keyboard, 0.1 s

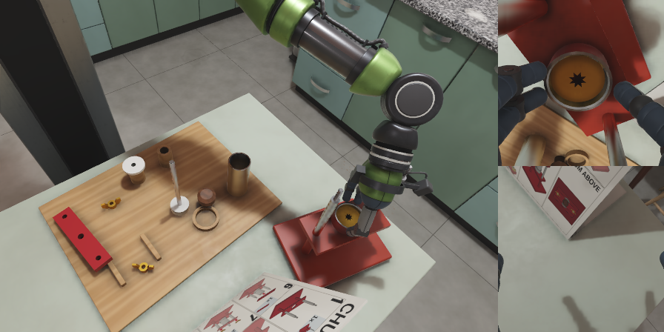R -302 467 -40, 62 77 -15, 3 -22 -97, 126, tips 0 -75 146, 12 74 147, -12 74 147. L 239 526 286, -2 100 1, -22 0 -98, 54, tips 0 36 145, 12 -35 146, -12 -35 146. Base. Camera 677, 6 80 59, 100 -8 0

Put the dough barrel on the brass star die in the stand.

L> r2
